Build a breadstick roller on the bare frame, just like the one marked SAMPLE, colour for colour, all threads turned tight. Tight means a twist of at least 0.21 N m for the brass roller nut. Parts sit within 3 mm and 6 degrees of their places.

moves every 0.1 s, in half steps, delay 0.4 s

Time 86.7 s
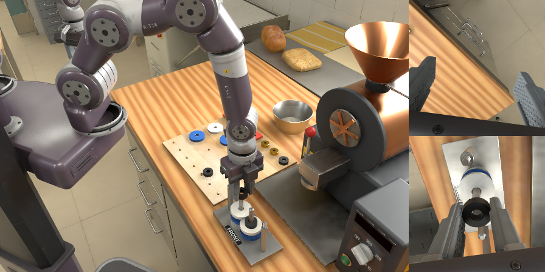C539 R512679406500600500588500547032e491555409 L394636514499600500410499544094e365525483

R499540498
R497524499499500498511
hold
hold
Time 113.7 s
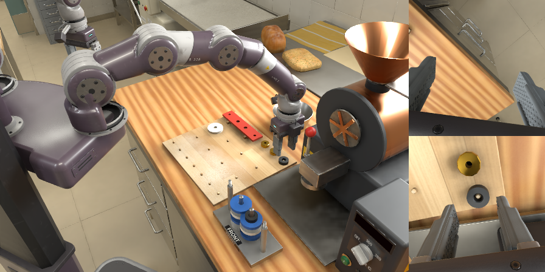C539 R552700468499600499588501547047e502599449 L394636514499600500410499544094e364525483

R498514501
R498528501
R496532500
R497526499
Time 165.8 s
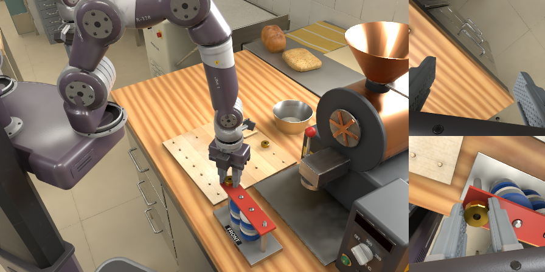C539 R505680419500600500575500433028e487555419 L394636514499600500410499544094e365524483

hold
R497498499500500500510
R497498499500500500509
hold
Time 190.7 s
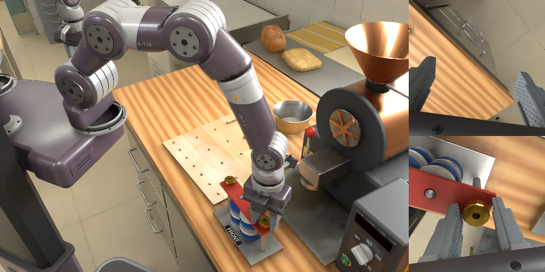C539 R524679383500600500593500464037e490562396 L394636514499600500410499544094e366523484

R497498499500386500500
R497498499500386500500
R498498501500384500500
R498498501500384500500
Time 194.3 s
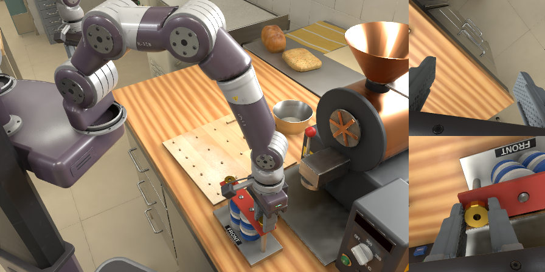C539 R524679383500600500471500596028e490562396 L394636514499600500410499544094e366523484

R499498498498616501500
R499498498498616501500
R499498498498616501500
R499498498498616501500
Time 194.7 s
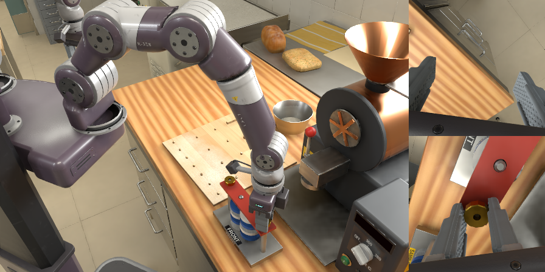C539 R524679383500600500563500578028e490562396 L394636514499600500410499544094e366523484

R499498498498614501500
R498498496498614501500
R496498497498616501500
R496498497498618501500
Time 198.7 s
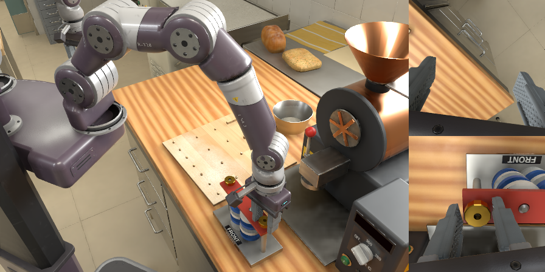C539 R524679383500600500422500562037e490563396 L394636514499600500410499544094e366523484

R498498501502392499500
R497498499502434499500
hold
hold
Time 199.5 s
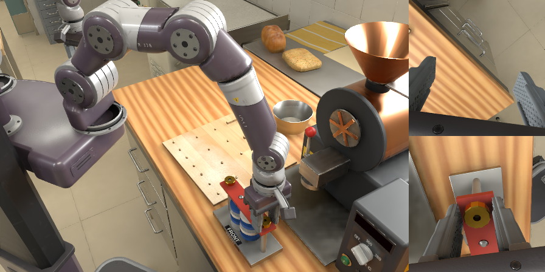C539 R524679383500600500412500452037e490563396 L394636514499600500410499544094e366523484

hold
hold
hold
R497498499500510500500
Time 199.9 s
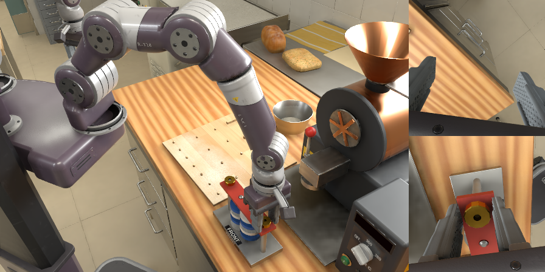C539 R524679383500600500413500451036e490562396 L394636514499600500410499544094e366523484

R497498499500550500500
R497498499500592500500
R497498499500610500500
R497498499498614501500
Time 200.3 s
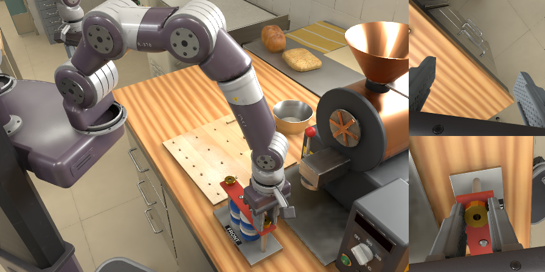C539 R524679383500600500411500454028e490562396 L394636514499600500410499544094e366523484

R498498501498618501500
R498498501500616500500
R500498500500616500500
R499498498500616500500
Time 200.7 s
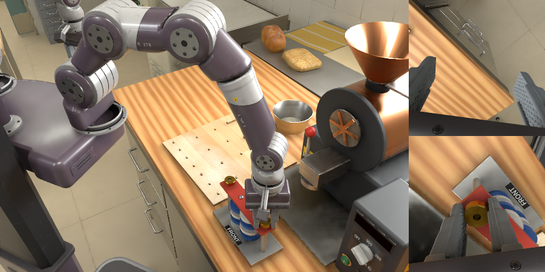C539 R524679383500600500404500528028e490562396 L394636514499600500410499544094e366523484

R499498498500616500500
R499498498500616500500
R499498498500616500500
R499498498498616501500
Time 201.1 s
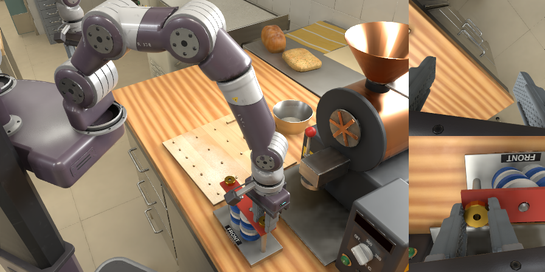C539 R524680383500600500460500592028e490563396 L394636514499600500410499544094e366523484

R499498498499616503500
R499498498500616500500
R499498498499616498500
R499498498498616501500
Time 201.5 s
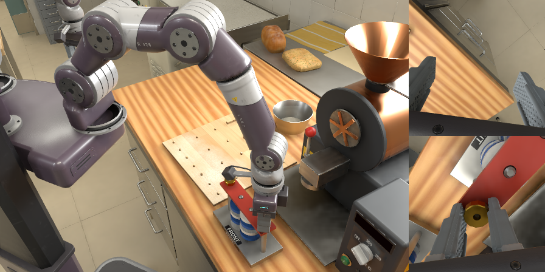C539 R524680383500600500545500589028e490563396 L394636514499600500410499544094e366523484

R499498498498614501500
R499498498498614501500
R499498498498618501500
R499498498498616501500
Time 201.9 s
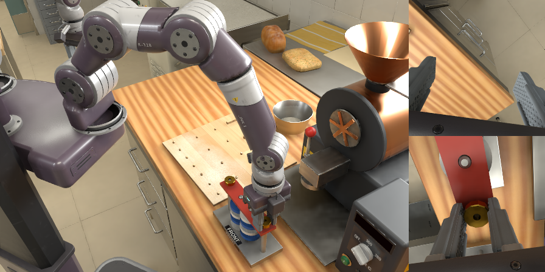C539 R524680383500600501597500523028e490563396 L394636514499600500410499544094e366523484

R499498498498614501500
R497498499498616501500
R497498499498618501500
R497498499498610501500
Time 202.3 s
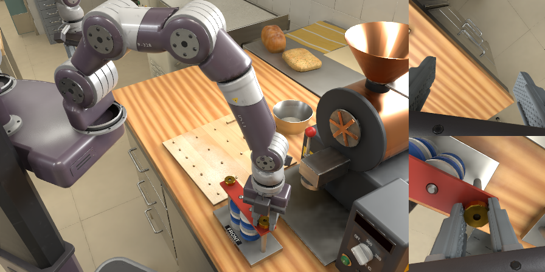C539 R524680383500600501581500441028e490563396 L394636514499600500410499544094e366523484

R497498499498566501500
hold
R497498499500504500500
hold
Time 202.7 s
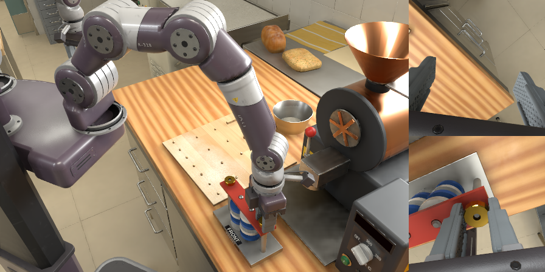C539 R524680383500600500508500400028e490563396 L394636514499600500410499544094e366523484

hold
R497498499500500500510
R497498499500500500509
hold
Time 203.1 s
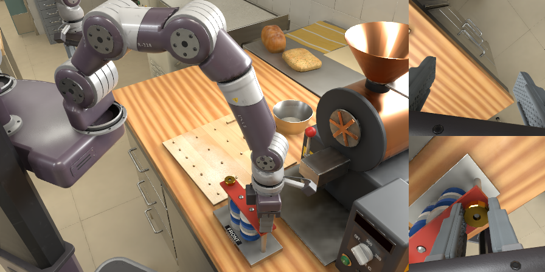C539 R524680383500600500497500400028e490563396 L394636514499600500410499544094e366523484

hold
R498498501500492500500
R498498501500450500500
R498498501500408500500
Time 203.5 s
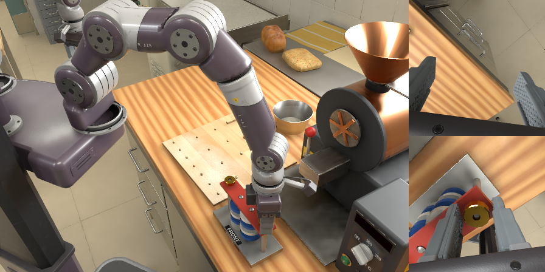C539 R524680383500600500497500400037e490563396 L394636514499600500410499544094e366523484

R497498499500388500500
R497498499500386500500
R498498501502384499500
R498498501502382499500
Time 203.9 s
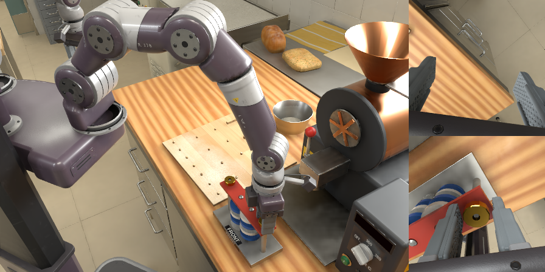C539 R524680383500600500533500406037e491563396 L394636514499600500410499544094e366523484

R497498499502384499500
R497498499500386500500
R498498501500384500500
R498498501502384499500
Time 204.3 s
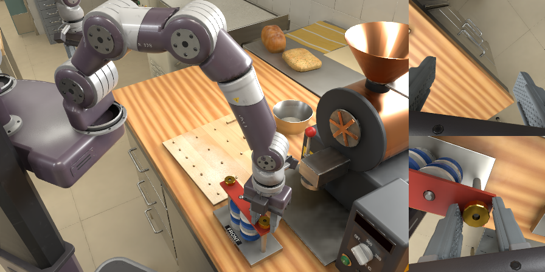C539 R524680383500600500594500465037e491563396 L394636514499600500410499544094e366523484

R498498501502384499500
R496498500500384500500
R496498500500386500500
R498498501500386500500
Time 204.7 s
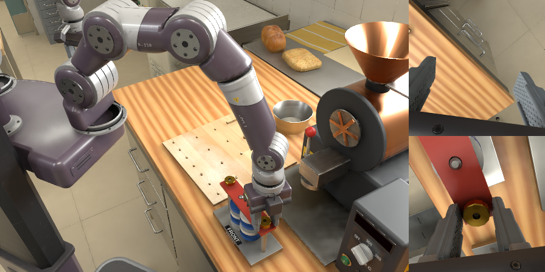C539 R524680383500600500587500549037e490563396 L394636514499600500410499544094e366523484

R498498501500386500500
R498498501500384500500
R497498499502384499500
R497498499502386499500
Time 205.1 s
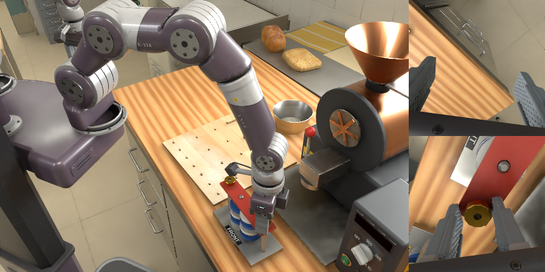C539 R524680383500600500530500596037e490563396 L394636514499600500410499544094e366523484

R498498501500386500500
R498498501500382500500
R498498501500384500500
R497498499500384500500
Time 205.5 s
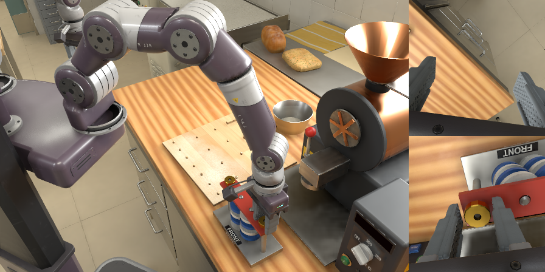C539 R524680383500600500438500578037e490563396 L394636514499600500410499544094e366523484

R497498499502384499500
R498496501502392499500
R498496501499434498500
R498498501499476498500
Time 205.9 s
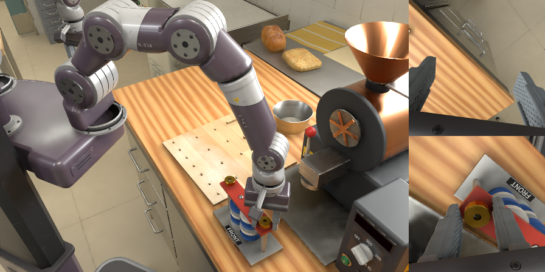C539 R524680383500600500400500501037e491563396 L394636514499600500410499544094e366523484

hold
hold
R497498499500500500463
hold
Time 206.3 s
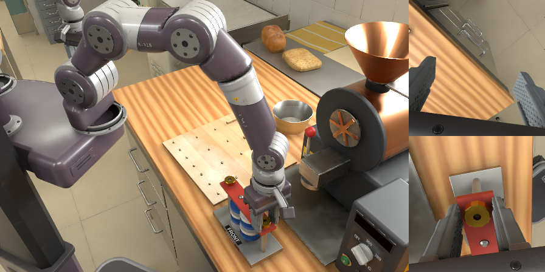C539 R524680383500600500412500452037e490563396 L394636514499600500410499544094e366523484

hold
hold
R498498501500508500500
R498498501500546500500
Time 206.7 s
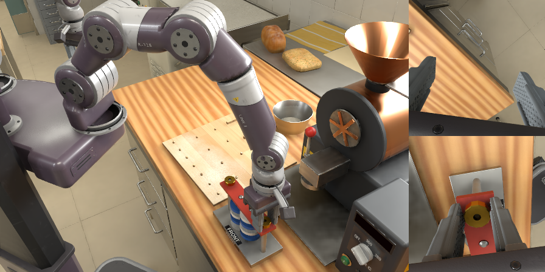C539 R524680383500600500413500452028e490563396 L394636514499600500410499544094e366523484

R498498501500586500500
R498498501500604500500
R498498501500610500500
R498498501500610500500
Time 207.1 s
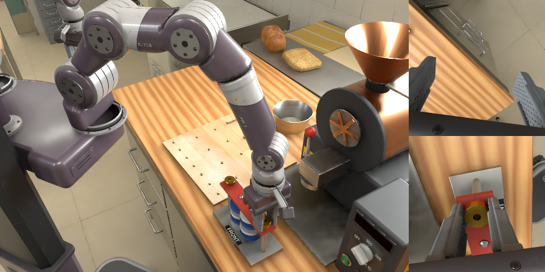C539 R524680383500600500406500465028e491563396 L394636514499600500410499544094e366523484

R498498501498608501500
R498498501498608501500
R500498500500606500500
R500498500500608500500
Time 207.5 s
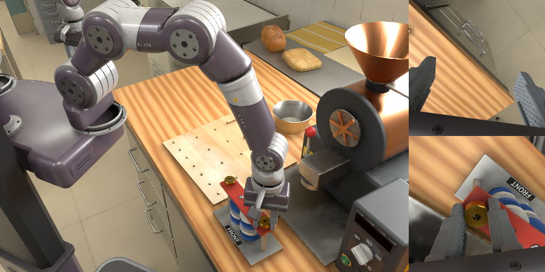C539 R524680383500600500406500534028e490563396 L394636514499600500410499544094e366523484

R500498500500610500500
R500498500500610500500
R500498500500610500500
R499498498498610501500
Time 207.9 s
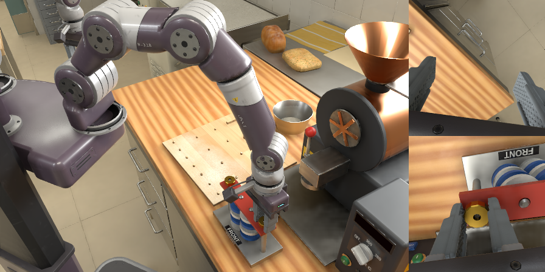C539 R524680383500600500460500591028e490563396 L394636514499600500410499544094e366523484

R499498498498608501500
R499498498498608501500
R499498498498606501500
R499498498498608501500
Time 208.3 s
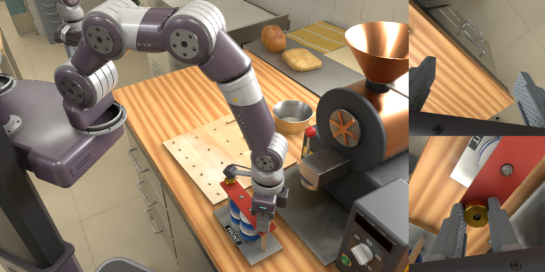C539 R524680383500600500549500587028e491563396 L394636514499600500410499544094e366523484

R499498498498608501500
R499498498498610501500
R499498498498608501500
R499498498498608501500
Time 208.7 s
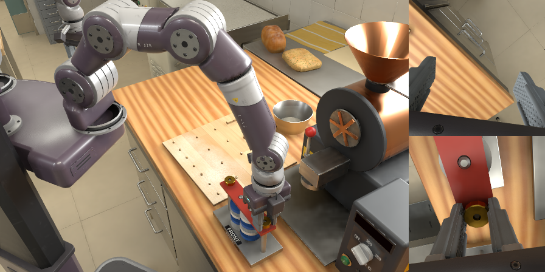C539 R524680383500600500597500524028e491563396 L394636514499600500410499544094e366523484

R497498499498604501500
R497498499500566500500
R499498498499524498500
R500498500500504500500
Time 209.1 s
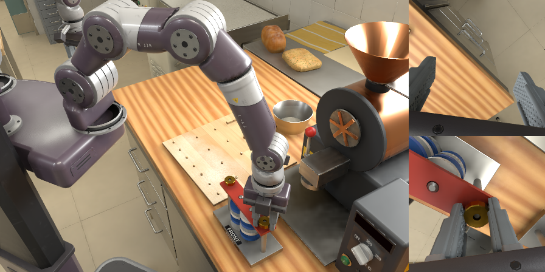C539 R524680383500600500584500446029e491563396 L394636514499600500410499544094e366523484

hold
hold
R500498500500500500513
hold
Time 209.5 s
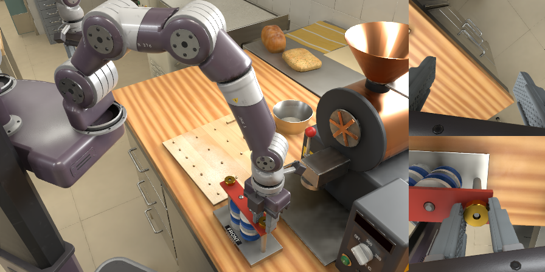C539 R524680383500600500565500424029e491563396 L394636514499600500410499544094e366523484

hold
hold
hold
hold
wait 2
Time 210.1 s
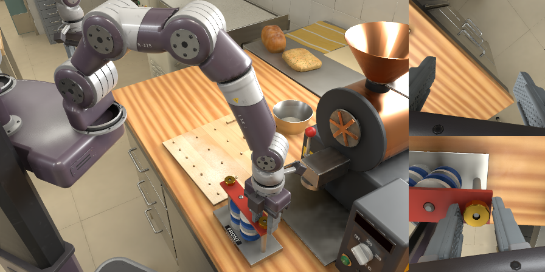C539 R524680383500600500565500424042e491563396 L394636514499600500410499544094e366523484

R496478500
R494458501
R485448506500494500500
R472448510500486500500
R455458517500476500500
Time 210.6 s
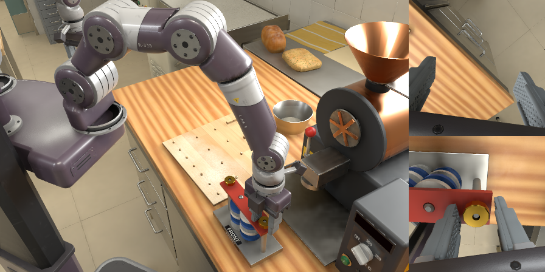C539 R524678383500600500565500424042e490562396 L394636514499600500410499544094e366523484

R442472523500470500540
R438478523500468500540
R438480523501468502540e475464508 Le499500498
R436480524501466502522
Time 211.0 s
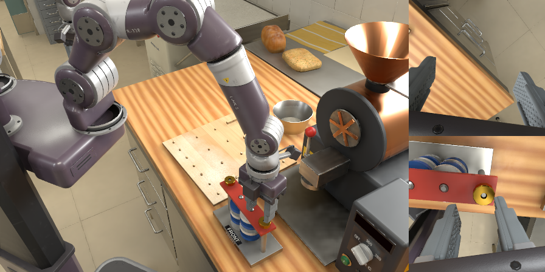C539 R518668385501600500573499431042e484552398 L394636514499600500410499544094e366523484

R438480523501468502500
R444482522501472502500
R453486518501476502500
R472492510501486502500
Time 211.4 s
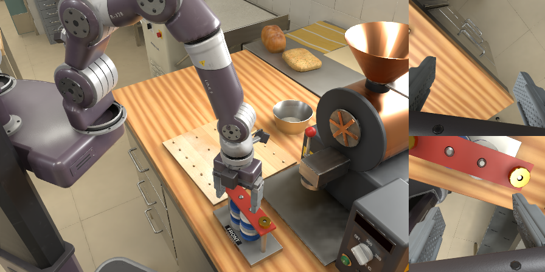C539 R505664390501600499587499451094e477543401 L394636514499600500410499544094e366523484

hold
hold
hold
hold
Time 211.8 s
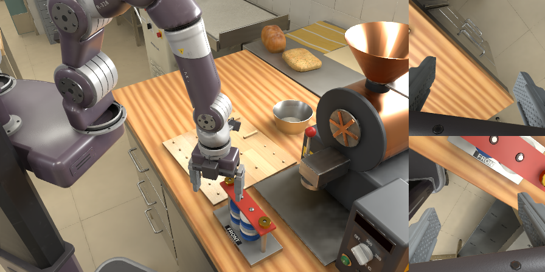C539 R496661394501600500594499466094e472540403 L394636514499600500410499544094e366523484

hold
hold
hold
hold
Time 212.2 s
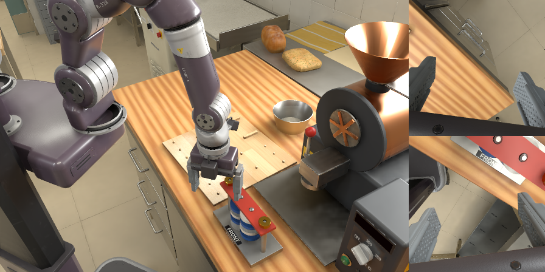C539 R496661394500600500594500467094e472539403 L394636514499600500410499544094e366523484

hold
hold
hold
hold
hold
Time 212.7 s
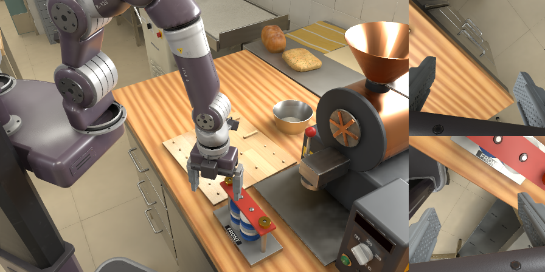C539 R496661394500600500594500467094e472539403 L394636514499600500410499544094e366523484

hold
hold
hold
hold
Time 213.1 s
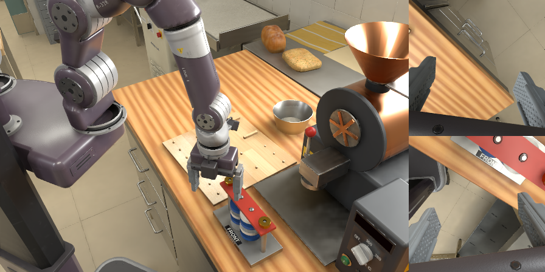C539 R496661394500600500594500467094e472539403 L394636514499600500410499544094e366523484

done
